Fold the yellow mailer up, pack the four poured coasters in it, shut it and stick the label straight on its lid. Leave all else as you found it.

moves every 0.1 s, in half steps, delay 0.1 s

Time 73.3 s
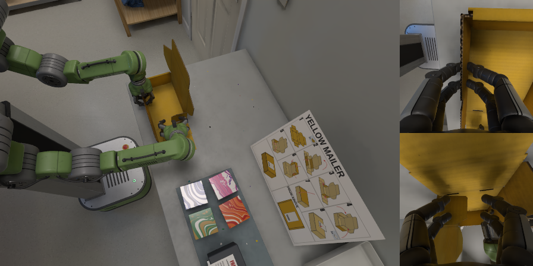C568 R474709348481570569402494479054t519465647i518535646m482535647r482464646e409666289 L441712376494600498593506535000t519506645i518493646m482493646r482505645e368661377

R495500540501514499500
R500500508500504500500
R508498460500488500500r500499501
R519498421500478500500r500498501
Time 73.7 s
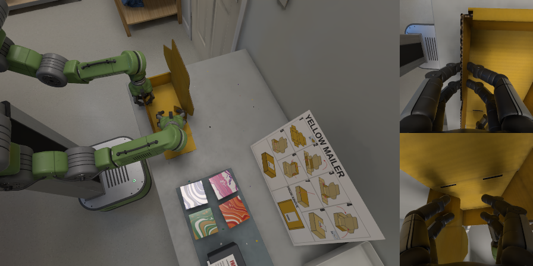C568 R473709353485570570401495485054t519465647i518535646m482535647r482468646e409667289 L441712376494600498593506535000t519506645i518493646m482493646r482505645e368661377

R525500402500480500500r500497501
R527502401500488500500r500498500
R506502402500488497500
R477504406497482494500
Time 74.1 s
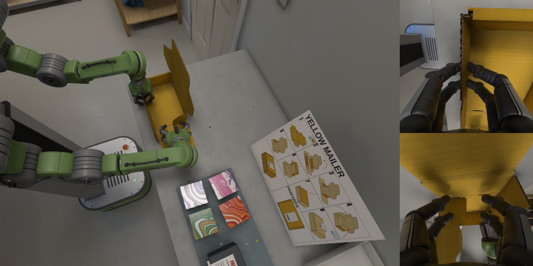C568 R478709334478570568404495473054t519465647i518535646m482535647r482466647e415664285 L441712376494600498593506535000t519506645i518493646m482493646r482505645e368661377

R451506413496474490500
R438506432497470489500
R447504482497478492500
R462502536
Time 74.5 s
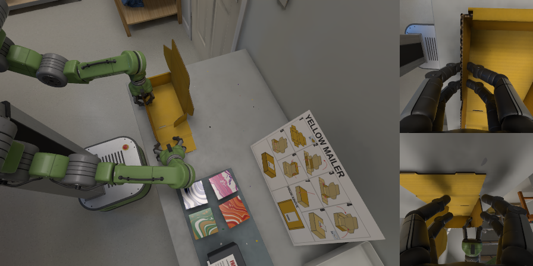C568 R468710318472572563409502458054t519465647i518535646m482535647r482465647e408663283 L441712376494600498593506535000t519506645i518493646m482493646r482505645e368661377

R471500564
R480498567
R508498555
R539496543
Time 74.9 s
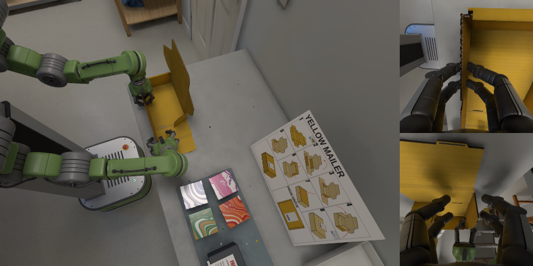C568 R463711330470573561411501455054t519465647i518535646m482535647r482465647e406665286 L441712376494600498593506535000t519506645i518493646m482493646r482505645e368661377

R547494546 L497506500
R538494556
R515494565500498500500m500497499
R497496567m500497499r500497500
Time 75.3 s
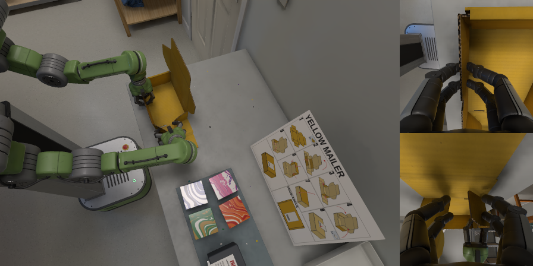C568 R472710340469573561411501454054t519465647i518535646m482537647r482469646e416664289 L441712376494600498593506536000t519505645i518493646m482495645r482507646e368661377

R491500552504512501500m500497500 Lt500477485i499539472m499536473r499462473
R492502534506526503500m500498500r500492501
R486504534506522503500r500493501
R482502544503512500500r500495501
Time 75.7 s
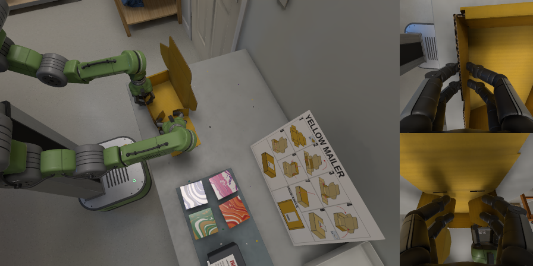C568 R471710351474571565407500463054t519465647i518535646m482533646r482466646e412666291 L441712376494600498593506536000t519505645i518493646m482495645r482507646e368661377

R486500534m500502500
Rm500502501
Rm500503501
Rr500501500
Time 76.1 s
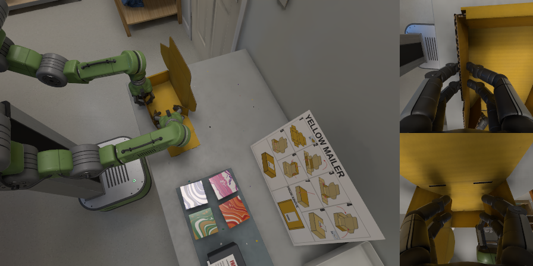C568 R469710356476571566406500466054t519465647i518535646m482533647r482462647e411667291 L441712376494600498593506536000t519505645i518493646m482495645r482507645e368661377

hold
Rm500502500
R499500499r500501499
Rr500501499
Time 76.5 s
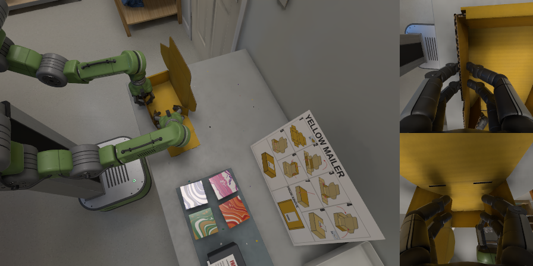C568 R469710356476571567406500466054t519465647i518535646m482534647r482463647e410667291 L441712376494600498593506536000t519505645i518493646m482495645r482507645e368661377

Rm500503500r500501499
Rr500501500
hold
hold
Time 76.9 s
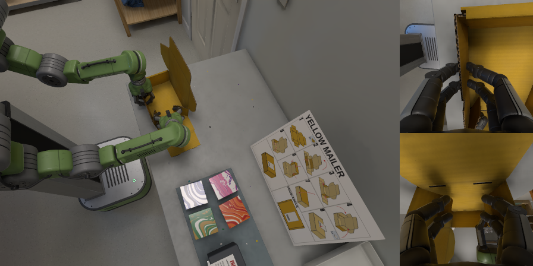C568 R469710356476571567406500466054t519465647i518535646m482535647r482465646e410667291 L441712376494600498593506536000t519505645i518493646m482495645r482507645e368661377

Rt500494500i500506500m500509499r500494500
Rt500489500i500511500m500516499r500486500
Rt500485500i500516500m500523499r500478500
Rt500483500i500518500m500527498r500473499
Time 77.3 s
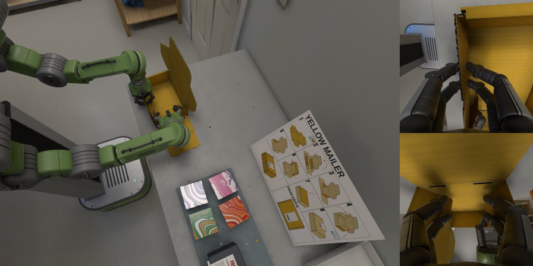C568 R469711356476571567406500466070t519456647i518542647m482544646r482457646e410667291 L441712376494600498593506536000t519505645i518493646m482495645r482507645e368661377

Rt500483500i500518500m500529496r500471497
R499500499t500487500i500514500m500527494r500475495 Lt500477486i499539471m499536473r499462473
Rm500522494r500483496
Rr500487496
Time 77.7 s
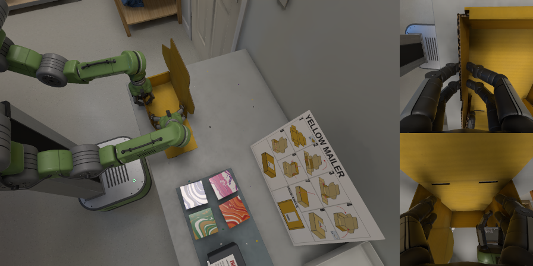C568 R469710356476571567406500466110t519437647i518563647m482564647r482433646e411667291 L440712376494600498593506535000t519505645i518493646m482493646r482506645e368661377

Rm500518494
Rr500488495
Rm500518493
Ri500501499r500489496
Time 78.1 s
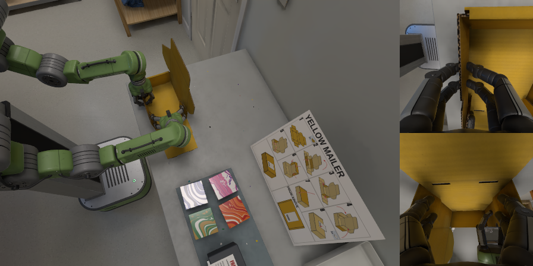C568 R469710356476571567406500466112t519435647i518563646m482565647r482433646e411667291 L440712376494600498593507535000t519505645i518493646m482493646r482506645e368661377

Ri500500499
Rr500490497
Ri500501500
R504500482t499505500i500495500m500501498r500503499 Li499540470m499538472r499464474
R515500450t499510500m500492499r500511500
R523498428t500504500i500495500m500490500r500512500
R527496420t500501500i500495500m500494500r500506500
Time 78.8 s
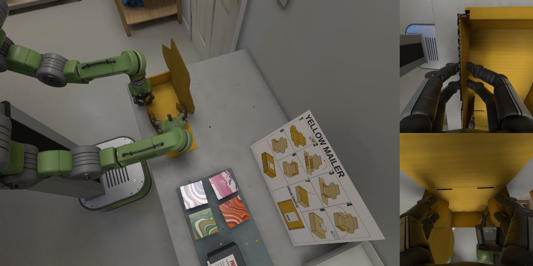C568 R472710347476571567406500466100t518442647i518559646m482558646r482442646e412667289 L440712376494600498593506535000t519505645i518493646m482494645r482506645e368661377

R527492420m500497500r500503500
R527488420t500501500
R526478425496500499500t500503499
R522464432489500497500t500502500i500495501m500495501r500505501
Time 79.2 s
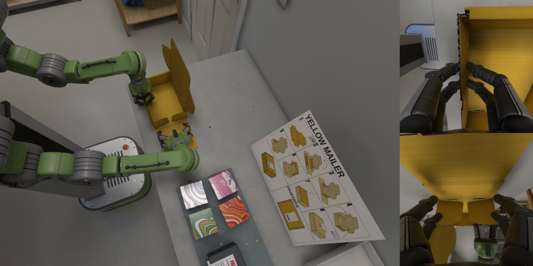C568 R478708330477571566406501466096t518443647i518555646m482556646r482445646e416664285 L440712376494600498593506535000t519505645i518493646m482494645r482506645e368661377

R517452436484498496500t500508501i500486501m500486501r500514501
R515446439484498496500t500501500i500501500m500501500r500499500
R511456452487500496500m500505500
R505478477i500507499
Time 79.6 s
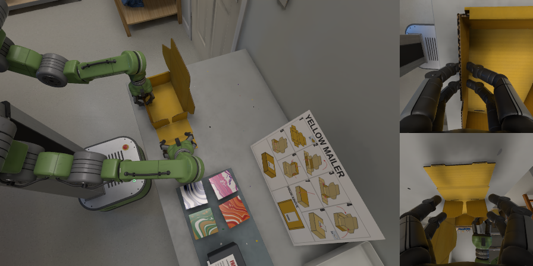C568 R482698317479578559406500466090t518446647i518552647m482552647r482448647e418657283 L441712376494600498593506535000t519505645i518493646m482494645r482506645e368661377

hold
Rr500499500
hold
hold
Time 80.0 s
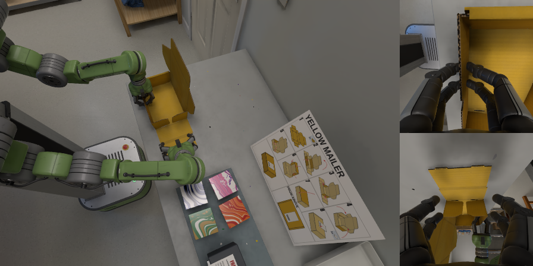C568 R482698317479578558406500466093t518445646i518555646m482555647r482445647e419657283 L441712376494600498593506535000t519505645i518493646m482494645r482506645e368661377

hold
R497498503
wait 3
R529490484500498500500 L496496501496500499500
R560480469 L496488504491500497500
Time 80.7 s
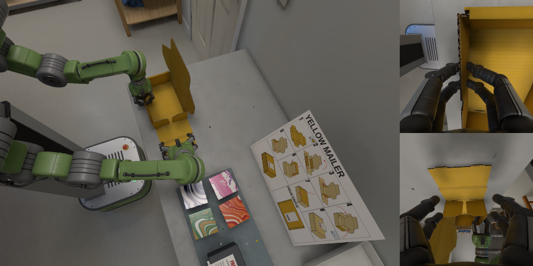C568 R482697317479578558406500466093t518445646i518555646m482555647r482445647e421656283 L440712376494600498593506535000t519505645i518493646m482494646r482506645e368661377

R574476461499496499500 L497484506490500496500
R570482462 L497484506487500496500
R557508467499498499500e561476486 L494488506487500496500
R539540474 L493488507487500496500
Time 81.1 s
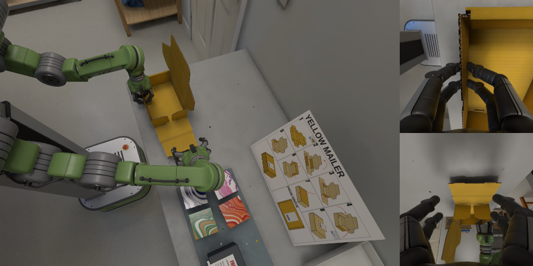C568 R498694309477578558407500463094t518445646i518555646m482555647r482445647e437649280 L440709377497599490594507535000t519505645i518493646m482494646r482506645e366660378

R521566481 L493488507486500495500
R510578490 L496490507489500495500i499540469r499464475
R501574504 L497494506493500496500
R495560517
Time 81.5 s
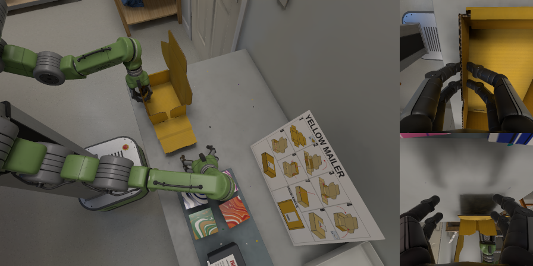C568 R502708306476578558407499463094t518445646i518555646m482555647r482445647e441654279 L440707378500598482594506534000t519505645i518493646m482494645r482506645e364660378

R485538536 L497500500
R480518550
R474504558
R475500557 L497500500501500501500
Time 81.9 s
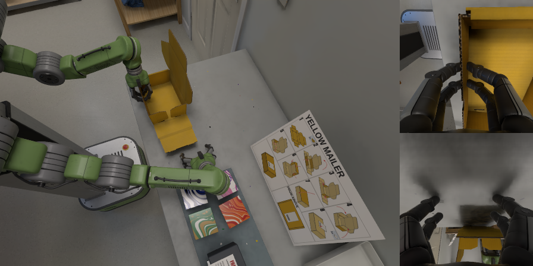C568 R500715314477579557407500463094t518445646i518555646m482555647r482445647e436659282 L440707378500598481594506534000t519505645i518493646m482494645r482506645e364660378

R479500544 L500508494510500504500
R486500528 L503518489520500508500
R489500523 L504528487523504508500
R489500523m500500499 L503530489518508507500
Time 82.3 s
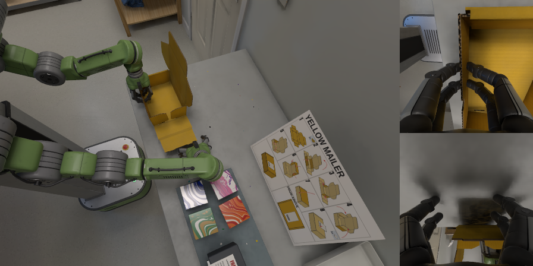C568 R496715322477579557407500463094t518445646i518555646m482555647r482445647e433660285 L440710377496600491594507534000t519505645i518493646m482494645r482506645e367660377

R485500530 L501520493510506504500
R484498537i500499501
R484498543
R485498541503500500500
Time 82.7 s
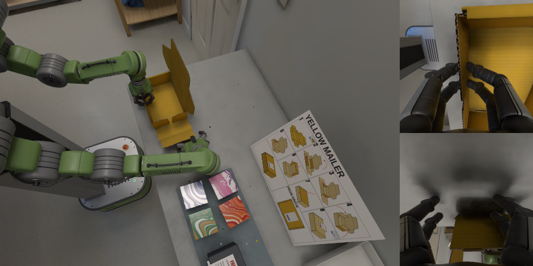C568 R494715329477579557407500463094t518445646i518555647m482555646r482445647e431662288 L441712376494600498594506532000t519505645i518493646m482494645r482506645e368661377

R485494538510500504500
R485488536517500508500
R485484533520500508500 Lt500478487
R488480533518500504500m500499501
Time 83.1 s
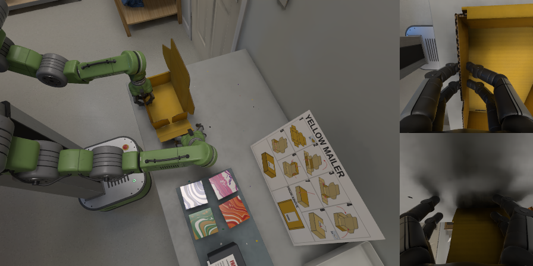C568 R490713337474573563407500462093t518445646i518555647m482555646r482445647e430662289 L441712376494600498594506532000t519505645i518493646m482494645r482506645e368661377

R488482533514494491500
R489484531510488481500
R492490531510480490500
R495496531509472506500
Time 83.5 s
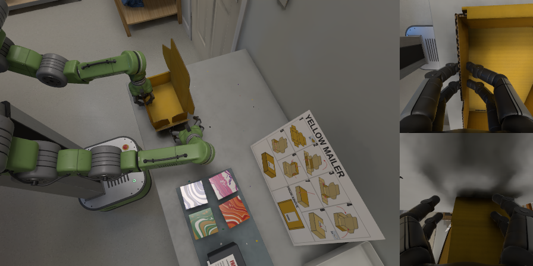C568 R488709343474568568410510457093t518445646i518554647m482555647r482445647e429662290 L441712376494600498594506532000t519505645i518493646m482494645r482506645e368661377

R499500530507468515500
R496498527506470517500
R480490514506486520500
R465488502505502524500 L497506500
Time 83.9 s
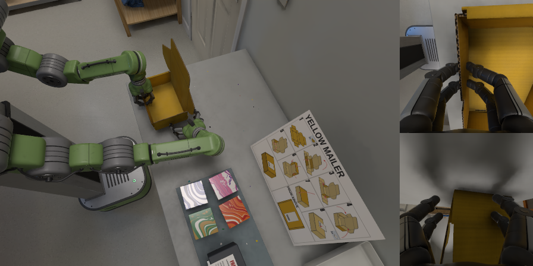C568 R487709349453561564421504438093t518445646i518554647m482556647r482445647e442655295 L441712376494600498594506532000t519505645i518492646m482494645r482506645e368661377

R470486499496508530500
R486484500489506534500m500499500
R497482503485504536500r500503500
R497484503486506534500r500504500
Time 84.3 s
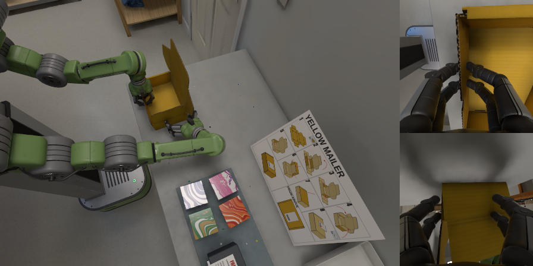C568 R482706349443551564420484442093t518445646i518554647m482555647r482442646e447650295 L441712376494600498595506532000t519505645i518493646m482494645r482506645e368661377

R493488507489516526500
R486492509492526514500r500504501
R485496507491526497500r500504501
R486502506493522485500m500498500r500505501
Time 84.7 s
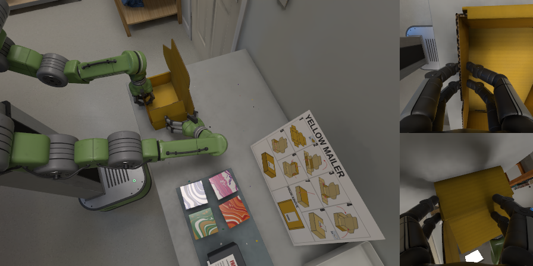C568 R481703350444547568417467455096t518443646i518554647m482556646r482443646e442650294 L441712376494600498595507532000t519505645i518493646m482494645r482506645e368661377

R489506506494514477500t500503500
R492510506497508475500t500503501
R493512504498502470500t500501501m500497501
R493516502498500470500t500499500m500496501
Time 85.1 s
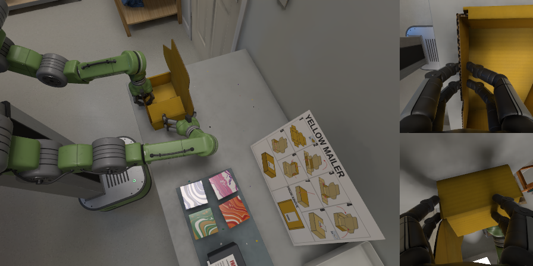C568 R480704351458557571409479463093t518446647i518555647m482557646r482445647e431656292 L441712376494600498595507532000t519505645i518493646m482494645r482506645e368661377

R493512502498500479500
Rm500495502
R494508503i500499500m500495502
Rm500494501r500505500 L497506500
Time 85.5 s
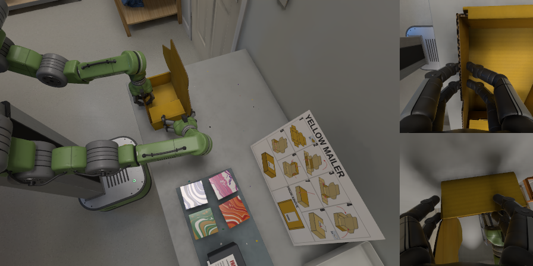C568 R480705351464561571408487464095t518445647i518556647m482557646r482445647e428658292 L441712376494600498595507532000t519505645i518493646m482494645r482506645e368661377

Rm500494501 L497506500500500500500t499483491i500533478m500530480r500471483
Lt500494497i500513494m500511494r500489495
Rm500493501 Lt500501500i500500501m500500501r500500501
Lt500501500i500499500m500499500r500501500
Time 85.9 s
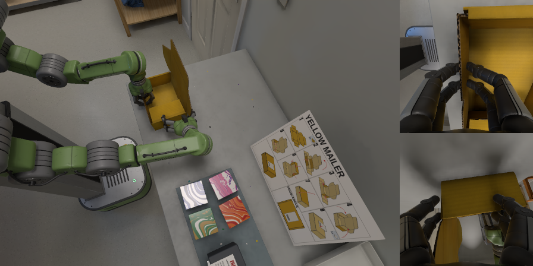C568 R480705351463560571408487464095t518445647i518555647m482557646r482445646e428658292 L441712376494600498595506532000t519506645i518492646m482493646r482507646e368661377

Rm500493502r500505501 Lt500502500i500499500m500499500r500502500
Lt500502500i500499499m500499499r500502499
Ri500498500m500492502 Lt500506500i500495500m500494500r500505500
Ri500499500m500491502 Lt500507500i500494499m500493500r500507500
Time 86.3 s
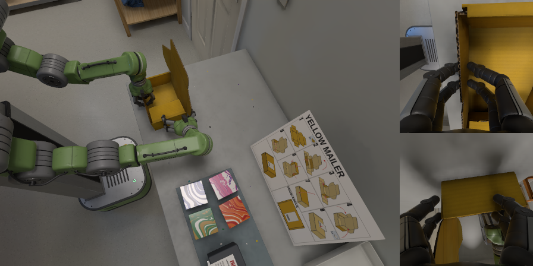C568 R480705351463560571408487464094t518445647i518555647m482557646r482445647e428658292 L441713376494600498595507532003t519509645i518490646m482491646r482510646e368661377

Lt499506501i500495500r500506501
Rm500490501 Lr500503501
L497494500
Rm500490501r500504500 L497460500
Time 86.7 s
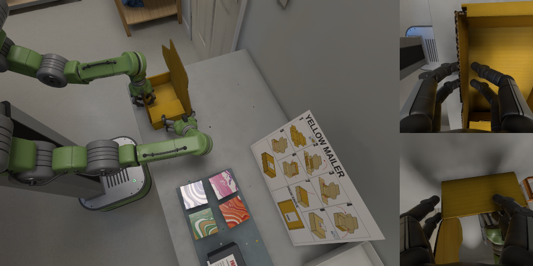C568 R480705351463561571408487464094t518445647i518555647m482557647r482445647e428658292 L440713376494600498595507532015t518515646i518484646m482484646r482516647e368661377

Rm500489501 L501424499
L522418483499498499500
L543436467496498496500
Ri500501500m500489501 L563456455496498493500
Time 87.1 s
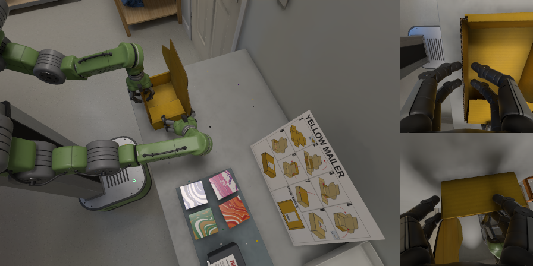C568 R480705351463561571408487464094t518445647i518555647m482556646r482445646e428658292 L443699374495600497594506533016t518516646i518483646m482484646r482516647e373653376

L571472447494498492500
Rm500488502 L574478444493496490500
L570482448493496490500
Rm500487502 L543504467490498490500
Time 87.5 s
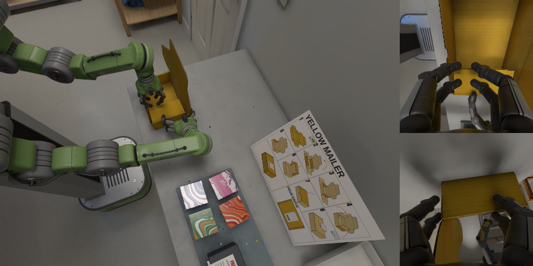C568 R480705351463561571408487464094t518445647i518555647m482557646r482445646e428658292 L459693362500600493594502534016t518516646i518484646m482484646r482516647e386650373

L515526490489500492500
L497540503487500493500
Rm500486501r500504501 L494540506487500493500
Re492506500 L496540507489500495500e485536510
